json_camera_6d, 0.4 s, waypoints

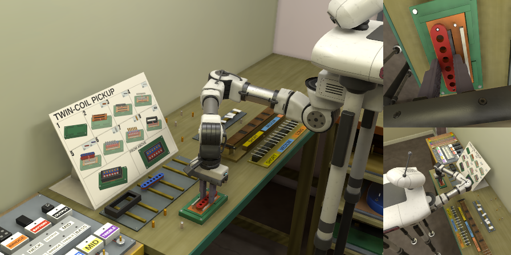R 49 217 1482, -3 89 46, -84 -27 47, 20. Base. Camera 910, 3 -89 -45
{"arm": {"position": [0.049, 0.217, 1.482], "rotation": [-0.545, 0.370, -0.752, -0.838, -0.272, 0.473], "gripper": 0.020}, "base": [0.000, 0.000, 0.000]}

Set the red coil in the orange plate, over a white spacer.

{"arm": {"position": [0.049, 0.218, 1.483], "rotation": [-0.545, 0.372, -0.751, -0.838, -0.265, 0.477], "gripper": 0.035}, "base": [0.000, 0.000, 0.000]}
